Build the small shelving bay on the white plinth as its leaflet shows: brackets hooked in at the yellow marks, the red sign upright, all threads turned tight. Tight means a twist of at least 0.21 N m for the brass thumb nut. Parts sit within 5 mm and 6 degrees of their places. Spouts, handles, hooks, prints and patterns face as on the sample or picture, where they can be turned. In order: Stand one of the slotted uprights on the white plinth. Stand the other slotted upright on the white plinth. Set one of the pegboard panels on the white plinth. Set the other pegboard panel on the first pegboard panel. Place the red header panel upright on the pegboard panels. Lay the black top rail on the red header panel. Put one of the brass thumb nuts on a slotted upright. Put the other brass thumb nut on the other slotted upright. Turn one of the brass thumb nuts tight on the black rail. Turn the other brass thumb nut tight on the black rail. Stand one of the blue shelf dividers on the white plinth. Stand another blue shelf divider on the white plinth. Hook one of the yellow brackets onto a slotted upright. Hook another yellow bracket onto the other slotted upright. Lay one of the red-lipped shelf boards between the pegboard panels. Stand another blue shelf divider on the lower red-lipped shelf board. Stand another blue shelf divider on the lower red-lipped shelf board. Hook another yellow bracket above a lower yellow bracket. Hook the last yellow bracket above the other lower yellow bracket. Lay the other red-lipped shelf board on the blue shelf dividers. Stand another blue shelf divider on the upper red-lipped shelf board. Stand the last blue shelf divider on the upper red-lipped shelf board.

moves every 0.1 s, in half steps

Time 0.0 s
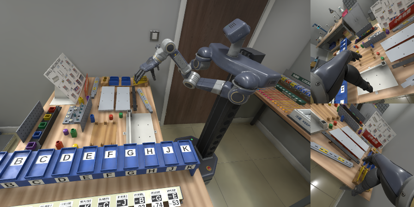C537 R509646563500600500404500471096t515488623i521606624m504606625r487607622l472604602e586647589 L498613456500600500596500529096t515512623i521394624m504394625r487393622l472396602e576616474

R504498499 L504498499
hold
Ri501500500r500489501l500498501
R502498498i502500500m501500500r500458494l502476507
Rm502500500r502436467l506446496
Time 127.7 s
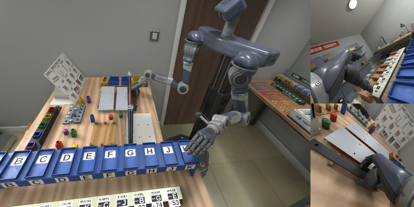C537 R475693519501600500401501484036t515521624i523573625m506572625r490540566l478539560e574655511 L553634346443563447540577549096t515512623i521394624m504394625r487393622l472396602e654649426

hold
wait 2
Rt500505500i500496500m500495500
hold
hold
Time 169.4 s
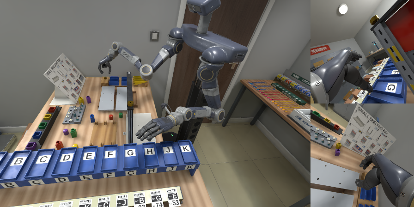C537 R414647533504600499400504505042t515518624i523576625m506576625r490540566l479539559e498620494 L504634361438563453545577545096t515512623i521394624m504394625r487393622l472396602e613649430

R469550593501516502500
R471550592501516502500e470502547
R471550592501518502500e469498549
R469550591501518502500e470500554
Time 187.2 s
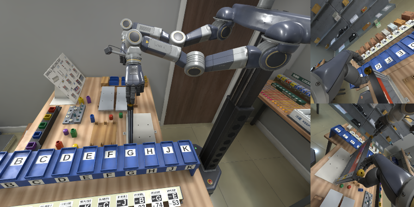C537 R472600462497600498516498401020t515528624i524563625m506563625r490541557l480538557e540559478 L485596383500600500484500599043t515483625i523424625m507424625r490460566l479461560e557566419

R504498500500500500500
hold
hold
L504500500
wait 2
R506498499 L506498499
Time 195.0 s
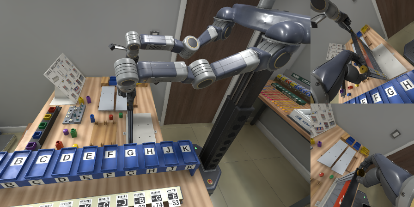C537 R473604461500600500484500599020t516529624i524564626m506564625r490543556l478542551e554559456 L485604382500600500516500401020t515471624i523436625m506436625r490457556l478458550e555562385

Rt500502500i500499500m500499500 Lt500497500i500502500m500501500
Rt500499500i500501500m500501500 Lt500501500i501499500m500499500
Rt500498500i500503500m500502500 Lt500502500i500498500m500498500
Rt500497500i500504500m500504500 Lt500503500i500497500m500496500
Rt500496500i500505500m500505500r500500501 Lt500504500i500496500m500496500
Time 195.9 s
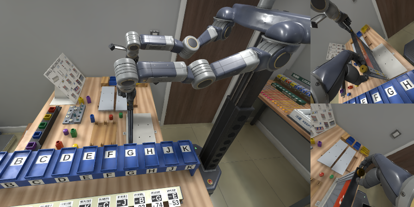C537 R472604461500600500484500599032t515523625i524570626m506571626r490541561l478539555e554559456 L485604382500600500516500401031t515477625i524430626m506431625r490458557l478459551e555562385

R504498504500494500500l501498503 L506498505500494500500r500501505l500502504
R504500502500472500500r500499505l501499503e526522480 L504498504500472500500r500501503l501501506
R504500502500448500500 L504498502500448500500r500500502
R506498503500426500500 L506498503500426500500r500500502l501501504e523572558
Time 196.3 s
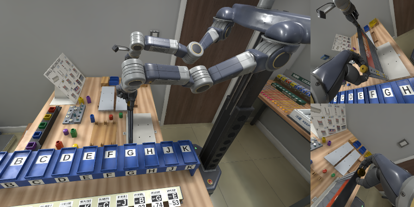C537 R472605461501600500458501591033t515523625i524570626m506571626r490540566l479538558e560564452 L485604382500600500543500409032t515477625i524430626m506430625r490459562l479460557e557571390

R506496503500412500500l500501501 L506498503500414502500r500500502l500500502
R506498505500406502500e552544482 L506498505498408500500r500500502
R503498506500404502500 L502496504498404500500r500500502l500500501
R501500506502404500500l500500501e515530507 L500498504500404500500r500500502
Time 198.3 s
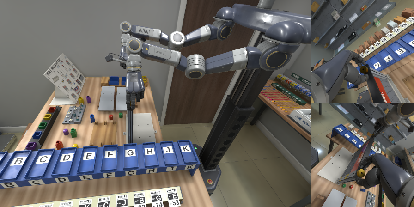C537 R473604462500600500516500401033t515523625i524570626m506571626r490540566l479539560e540560481 L485604383500600500484500599032t515477625i524430626m506430625r490460566l478461560e558570419

Rt500506500i500494500m500494500 Lt500494500i500506500m500505500
R504498500i500494500 Li500506500m500505500
Rt500505500i500495500m500494500 Lt500495500i499505500m500505500
Rt500505499i499498499m500499499r500500499 Lt501492498i499504499m500503499
Rt501512496i499495498m500496497r500500497l500501498 Lt502485495i499507497m500506497r500500497l501500497
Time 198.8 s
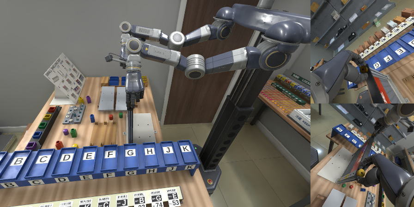C537 R472604462500600500516500401022t515527625i524564626m506565626r490540566l479539560e540560481 L485604383500600500484500599022t515473625i524435626m506435626r490460566l478461560e558570419

Rt501517494i499493497m500494496l501500497 Lt502484495i499507497
Rt501515495r500500497l501501497 Li499509497m500507497r500500497
R504496498500502500500t501517494i499491497m499492497r500500497l501501497 Lr500500497l501499497
R504496498500518500500t502521493i498489497m499490497r500500497e508506483 L504498500500518500500t501484496i498510498m500508498
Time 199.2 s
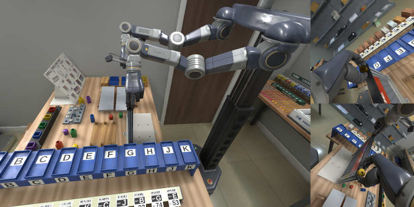C537 R472605462500600500516500401020t515530624i524564625m506566624r490540562l479540556e540560481 L485604383500600500484500599020t515471624i524436625m506436625r490460562l479461556e558570419

R506496499500544500500t502522492m499490496r500500497l500500498 L504498498500542500500r500500497e522536518
R508496499500568500500i498488497m500489496r500500497l500500498 L506498499500568502500t501485496r500499497l500500498
R506498499502586500500t503521493l500500498 L506498499500586502500i499509497m500506497l500500498
R504498498502596502500t503520493i498489496r500501498l500501498 L506500499500596500500t501487497i499507498m500505498r500499497l500500498
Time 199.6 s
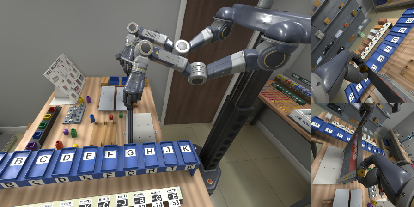C537 R473605462500600500469500405019t515530624i524563625m506565625r491540559l479540553e549569468 L485604383500600501531499595020t515471624i524436626m506436625r490460559l479460553e566582423

R504496500502600502500t503519494i498490497m500491497r499501498l500501498e566538436 L504500498500600500500l500499498
R502498500500600500500t503518494i498491497 L502498498500602500500t500489497m500504498r500499498
R502498500500600500500t503517495i498492498m500492497r499501499 L502498498498602500500i499506498
R502498500502602500500t503516495l500501499e558514457 L502500500498602500500t500490497m500503498r500499499l500499499
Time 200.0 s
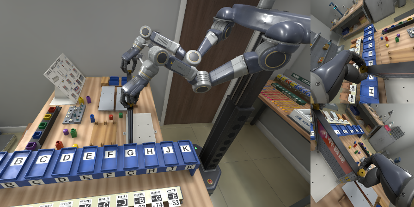C537 R473605462500600500412500452020t515530624i524564625m506565625r490541557l479541552e564577456 L485604383501600500588499548020t515471625i524436626m506436625r490459557l478459551e571591420

R502498500502602500500t503515495r500502499 L502498500500602500500t500491497m500503499r499498499
R502498500502600500500t502515496m500493498 L504498500502600500500t500490497
R500498500502598500500t502514496 L504498500502598500500t500487496i499507498m500505498
R500498500502598500500i499492498 L502498500500600500500t500484496i498509498m500507498
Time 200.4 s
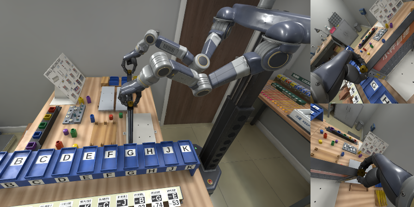C537 R473604462500600500403500525020t515529624i524564625m506565625r490543556l478542551e572578450 L485604383500600500597500476020t515471624i524436625m506436625r490457556l478458551e567588409

R502498500500600500500i499493498 L502498502500602500500t500484495
R502498502500600500500 L504498502502600500500e456436434
R502498502500598500500 L504498502500596500500i499509497
R502498504500590500500t502513497i499494498m499494498 L504498502500588500500t500487497i499508498m500505498
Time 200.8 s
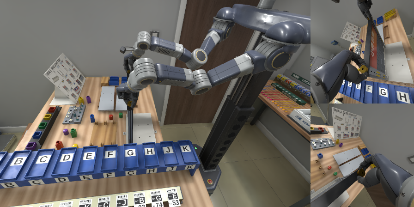C537 R473605461500600500445500584020t515529624i524564625m506565625r490543556l478542551e565570450 L485604383500600500555500416020t515471624i524436626m506436625r490457556l478458551e559576395

R502498504500576500500 L504498500500576500500t500488497
R504496504500556500500 L506498501500556500500i499507498
R506496505500528500500t503513496 L506498503500528500500t499489497m500504498
Lt499490497
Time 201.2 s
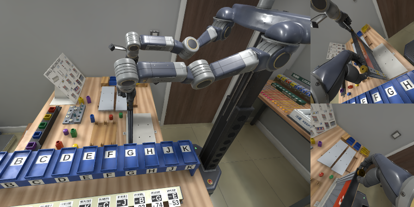C537 R472604462500600501484499599020t515529624i524564625m506565625r490543556l478542551e554560456 L485604382500600500516500401020t515471624i525436626m507436625r490457556l478458551e555563385

Li499506498
hold
Lt501488497i498507498
Rt501513496i499492498m500493497 Lt501486496m499506498
R504496504 L506496505t501485496i498508498
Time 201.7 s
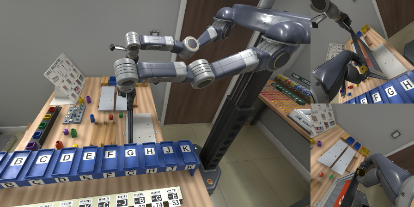C537 R473604462501600500483500599020t516530624i524564625m506565625r490543556l478542551e554560456 L485604382500600500516500401020t515471624i524436625m506436625r490457556l478458551e555563385

hold
R504496504500502502500
L506496505
R506496503
Rt501512497i499494498m500495498 Lt501488497i499507498m500505498
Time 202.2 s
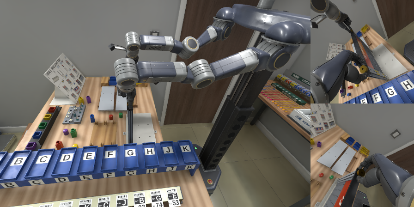C537 R472604462500600501484499599020t516529624i524564625m506565625r490543556l478542551e554560456 L485604383500600500516500401020t514471624i524436626m506436625r490457556l478458551e555563386

Rt500505499i499497499m500498499 Lt500495499i500503499m500502499
Rt500499500i500501500m500501500 Lt500501500i500499500m500499500
Rt500498500i500502500m500502500 Lt500502500i500498500m500498500
Rt500497500i500503500m500503500 Lt500503500i500497500m500497500
Rt500496500i500504500m500504500 Lt500504500i500496500m500496500
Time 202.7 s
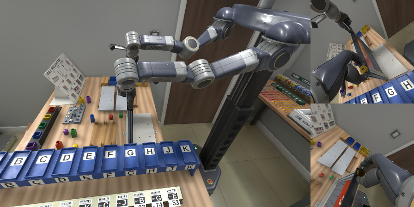C537 R472604462500600501484499599026t515526624i524567625m506568625r490543556l478542551e554560456 L485604383500600500516500401026t514474624i524433626m506433625r490457556l478458551e555563386

Rm500503500 Li500495500m500496500r500502504l500501503
Ri500503500m500501500r500500501l500500501 Li499497500r500501504
Rr500500503l501498503 Lt501501500r500502507l501502506
Rr500499503l501497504 Ll501501504
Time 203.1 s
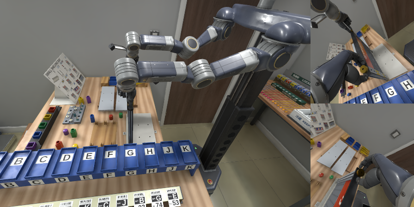C537 R472604462500600501484499599031t515524624i524570625m506570625r490542558l478541553e553559456 L485604383500600500516500401032t515477624i523429626m506430625r490459561l478460555e555563386

R504498502500498500500m501500500r500498507l500499503 Lm501500500r500500504l500500503
R504498502498478500500l500499502 L506498503500480500500r500500502l500500502
R506500503498454500500r500500504l500500502e543538468 L506498503500454500500r500500502
R506500503500432500500m500501500r500500502 L506498505500432500500
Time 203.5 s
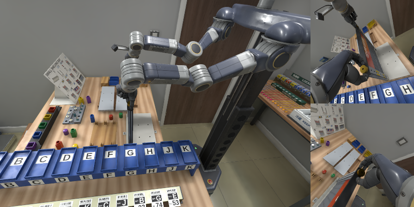C537 R472604461500600499462501592031t515524624i524570625m507570625r490541564l478540556e559564453 L485604383500600500538500408032t515477624i523429626m507430625r490459565l478460558e556569390

R506498505502416500500r500500502l500500502 L506498505500416500500l501500501
R506498505502406500500 L506498505500406500500r500501501e532566569
R504498504500402500500l500500502 L502498502498402500500
R501498506500400500500 L500498502498402500500l500501501
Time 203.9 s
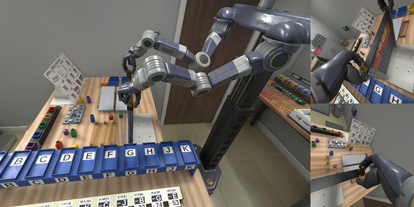C537 R473604461501600500411501545032t515524624i524570625m506571625r490541566l478539558e571575449 L485604383500600500589500455032t515477624i523429626m507430625r490460566l479460559e564585404

R499498506500402500500 L500498504500402500500
R502500504500402500500l501500501e485500511 L502498504500402500500
R502500502500400500500 L502498502500400500500
R502498500500398502500 L502498502500398500500
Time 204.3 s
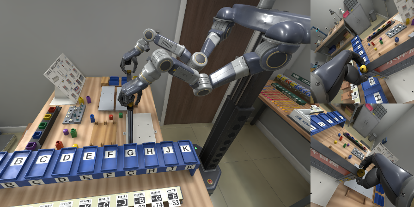C537 R473604462501600501404501473032t515524624i524570625m506571625r490541566l479539559e569577451 L485604383500600501596500528032t515477624i523429626m507430625r490460566l478461560e571591415

R502498500500398502500 L502498502498398500500e502486542
R502498500500396500500 L500498502498400500500
R502498502500396498500e424462560 L500498502500400498500
R504498502498398498500 L502498502500398498500
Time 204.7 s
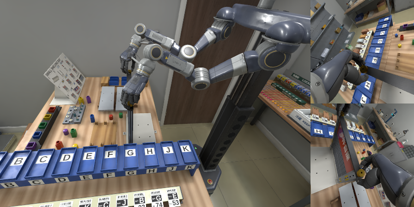C537 R472604462500600501449501414032t515524624i524570625m506571625r490541566l479540559e555572461 L485604383500600501551499586032t515477624i523429626m507430625r490460566l478461560e570587423

R504498500498398500500 L502498502500398500500
R504498500500406500500 L502498498498406500500
R506498501500422500500 L504496498498422500500
R506498501500450500500 L506496499500448500500
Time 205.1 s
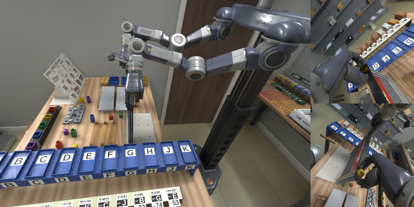C537 R472604462500600500511500401032t515524624i524570625m506571625r490541566l479540559e542562477 L485604383500600500489500599032t515477624i523429626m507430625r490460566l478461560e560573421

R508498501500478500500
hold
L504498500500500500500
L504498500
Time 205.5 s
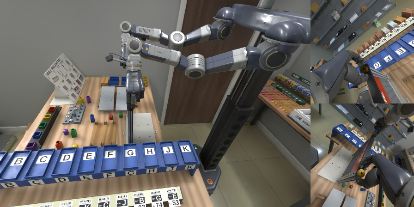C537 R473604462500600500516501401032t515524624i524570625m506571625r490541566l479540559e540560480 L485604383500600500484500599032t515477624i523429626m507430625r490460566l478461560e558570420

hold
hold
L502500500
R504500498 L500500498
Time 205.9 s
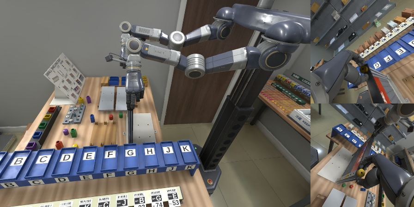C537 R472604462500600500516501401032t515524624i524570625m506571625r490541566l479540559e540560480 L485604383500600500484500599032t515477624i523429626m507430625r490460566l478461560e558569420

L502500496
L504500498
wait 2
Rt500505500i499494500m500495500 Lt500495500i500506500m500505500
hold
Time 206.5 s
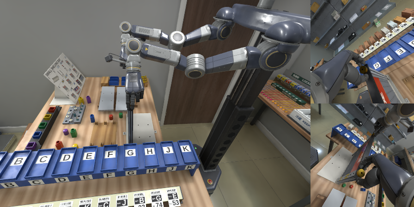C537 R472604462500600500516501401030t515524624i524569626m506570625r490541566l479540559e540560480 L485604383500600500484500599030t515476624i523430626m507431625r490460566l478461560e558569419

Ri500494500m500495500 Li500506500m500505500
Rt499500500i500499500m499500500 Lt500496500i500504500m500504500
Rt500510497i499495498m500496498r500500499l500500499 Lt501491498i500505499m499504499r500499499l501500499
Rt502521493i498490497m500491496r500500497l500500497 Lt502480494i499510497m499508497r500500497l501500497
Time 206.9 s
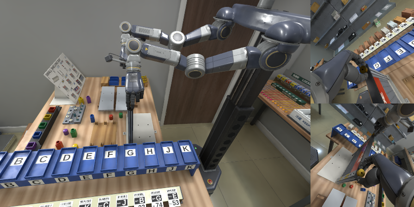C537 R472604462500600501516501401021t515528624i523564625m506565625r490541565l479540559e540560480 L485604383500600500484500599021t515472624i524436626m506435626r490460565l479461559e558569419

Rt503527490i498487495m500488495 Lt502476491i498511495m499510495
Rr500500497 Lt502481494i498510497m500509496r500500497
R504496498500512500500i498486495m499488495r500500497l501501498 L504498498502512500500i498511497m500510497r500500497l501499497
R504496498500536500500m499488496l501501498 L504498498502534500500m500510497
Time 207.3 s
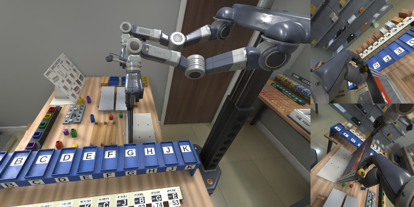C537 R472604462500600500509500400019t515530624i523564625m506565624r490540562l479540555e540560479 L484604383500600501491499600020t516471624i523436626m506436625r490460562l479461556e559570420

R506498499500560500500t503523492i498487496m499489496r500500497l501501498e537538443 L506498501500560500500t501482495i499511497m500509497r500500497
R506498499500580500500t502522492i499488496m500490496r500500497l500500498 L506498501500582502500t500484495i499509497m500508497r500499497l500500498
R506498499500594500500t502516496i499491498m500493498l500500498 L506498499500594502500t499487497i499508498m500506498l500500498
R504498498502600500500r500501497l500500498e566540434 L504498498500598500500t499488497i499507498m500505498r500499497l500500498
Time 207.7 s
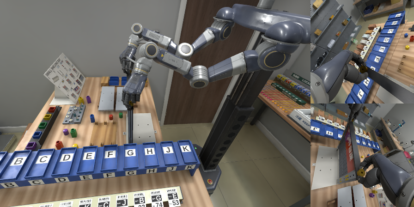C537 R473604462500600500449500414020t514530624i524564625m506565625r490540559l479541553e551571465 L485604383500600501551499586020t516471624i524437626m506436625r490460559l479460553e568584423

R502498500502600500500t502517495m500492497l500501498 L502498498500600500500t499489497i499506498l500499498
R502498500500600500500e567524446 L502500498500602500500t499490497m500504498r500499498
R502498500500602500500t503515495i499492497m500493497r499501499 L502498498498602500500i499505498r500499499l500499499
R502498500502602500500t503513496i499493498 L502498498500602500500l500499499e487498465
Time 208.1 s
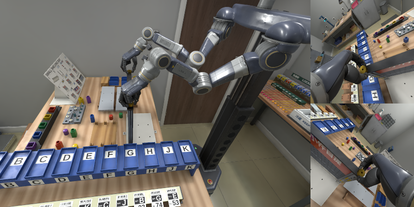C537 R473604462501600500404501473020t514529624i524564625m506565625r490542557l478541551e566576453 L485604383501600500596499527020t516472624i524437625m506436625r490459556l478459551e571591418

R502498500502602500500m500494498r499501499 L504498498500602500500t499487496i499506498m500505498r499498499
R502498500502600500500t502514496m500494498r500501499 L504498500500600500500t499485496i499508498m500507498
R500498500502598500500t502515496i498492498 L502498500502598500500t499483495i499509497
R500498500502598500500 L502498500502600500500m500508497
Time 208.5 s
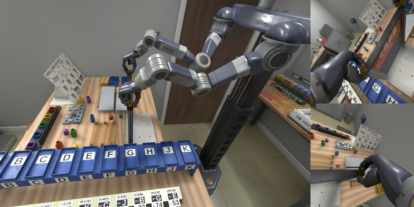C537 R473604462501600500411501546020t515529624i524564625m506565625r490542556l478542551e572577449 L485605383500600500589500455020t515471624i524437625m506436625r489457556l478458551e566587407

R500498502502600500500e464460503 L502498502500602500500t500484496i498508498
R502498502500598500500 L504498502500598500500t500485496m500507497
R502498502500592500500 L504498502502592498500
R502498504500580500500 L504498502500580498500t500486496
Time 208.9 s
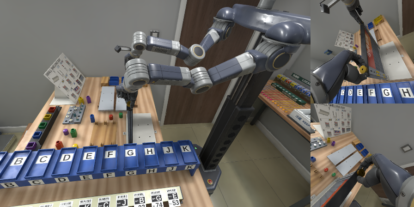C537 R473604461501600500462500592020t515529624i524564625m506565625r490543556l478542551e562567451 L485605383500600500538500408020t515472624i524437626m507436625r489457556l478458551e557573392

R502498504500564502500t503513496i499493497r500501500 L504498502500564500500t500487496i499507498m499506498
R504498504500538502500 L506496503500536500500t500487497m499505498
L508496501500512500500t500488497i499506498
Rt502515496i499492498m500493497
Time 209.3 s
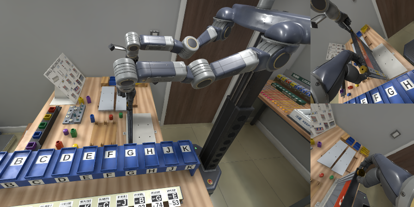C537 R472605462500600501484499599020t515529624i524564625m506565625r490543556l478542551e554559456 L484604382500600500516500401020t515472624i524437625m506436625r489457556l478458551e554562385

Rt503518494i498490497m500491496
Rt503519494 L506498503
Rt502513497i499493498m499494498
R506496505 L506496505
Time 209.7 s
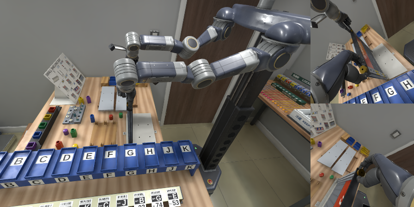C537 R472604461500600500484500599020t515529624i524564625m506565625r490543556l478542551e554559456 L485604382500600500516500401020t515472624i524437625m506436625r489457556l478458551e555562385

L507496507
Rt502512496
hold
Rt501511497i498494498m500495498
hold
Rt501506499i499496499m500497499 Lt500493498i499504499m500503499
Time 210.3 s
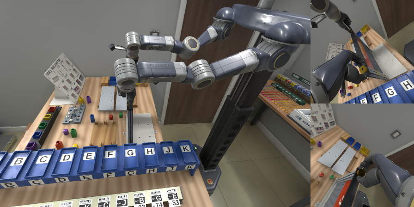C537 R472604462500600500484500599020t515529624i523564625m506565625r490543556l478542551e554559456 L485604383500600500516500401020t515472624i524437625m506436625r489457556l478458551e555563386

Rt500501500i501499500m500499500 Lt500499500i500501500m500501500
Rt500499500i501501500m500501500 Lt500501500i500499500m500499500
Rt500498500i500503500m500503500 Lt500502500i500497500m500497500
Rt500497500i500504500m500504500 Lt500503500i500496500m500496500
Lt500504500i500494500m500495500r500501502l500501501
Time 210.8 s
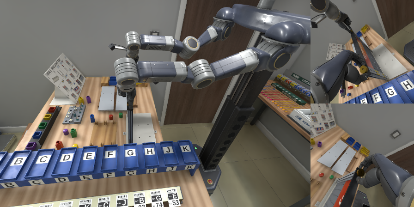C537 R472604462500600500484500599027t515526624i524568625m506568625r490543556l478542551e554559456 L485604383500600500516500401027t515475625i524433626m506432625r489457556l478458551e555563386

Ri500502500 L506498503t500503500i500496500m500497500r500502504l500501504
Rt500498500i500502500r500500503l501498503 Lr501503505l501502506
Rm500501500r500498506l500498505 Lr500501506
Rm501501500r500496505l500499504 Lr500500504l501500502
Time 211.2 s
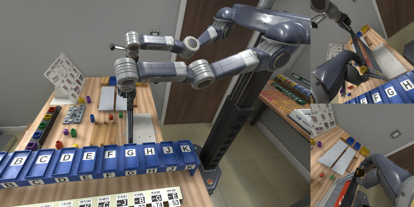C537 R472604462500600500484500599031t515524624i524570625m506570625r490542560l479540555e554559456 L485604383500600500516500401032t515477624i524430626m506430625r490460562l478461556e555563385

R506500505500488500500r500498505l500499502 L504498504500488500500r500500504l500500502
R506500503500464500500i499500500r500501503l500500502 L504498502500464500500r500500502e511540533
R504498502498440500500r500501503 L506498503500440502500r500500502l500500502
R504496502500422500500r500500502e559548469 L506498503500422500500
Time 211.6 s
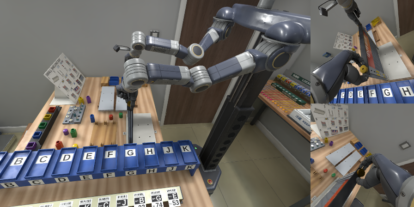C537 R472604462500600499453501588032t515524624i523570625m507570625r490541564l478540557e561566452 L485604383500600500547500412032t515477624i524430626m506430625r490459565l478460558e557572392

R506498505502412500500l501500502 L506498505500412500500r500500501l501500501
R506498505500406500500r500499501 L504498504500406500500
R502498504500404500500 L502498504500404500500
R502500504500404500500r500500501l500500501 L500498502498404500500l500500501e533538561
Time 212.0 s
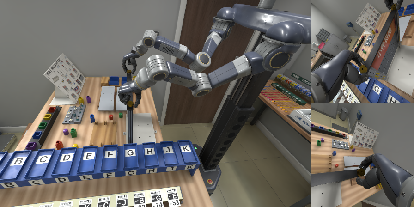C537 R473604462501600500407501537032t515524624i523570625m507570625r490540566l479539559e572575448 L485604383500600500593500464032t515477624i524430626m506430625r490459566l479461559e565586406

R502500504502402500500 L500498502498404500500
R502498504500400502500 L502498504500402500500
R502498502500398500500e458490526 L502498502500400500500
R502500500500398500500 L502498502500398500500
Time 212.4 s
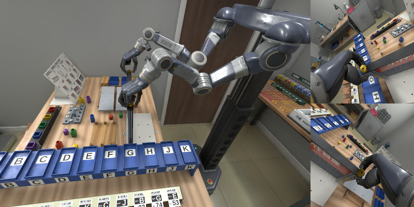C537 R473604462500600501407501464032t515524624i523570625m507570625r490540566l479539559e568576451 L485604383500600501593500537032t515477624i524430626m506430625r490460566l478461560e571591417

R502498500500398500500 L502498502500398500500
R502498502500396500500e427470556 L500498504498398498500
R504498500498396500500 L500498502498398498500
R504498500498398498500 L500498502500398500500
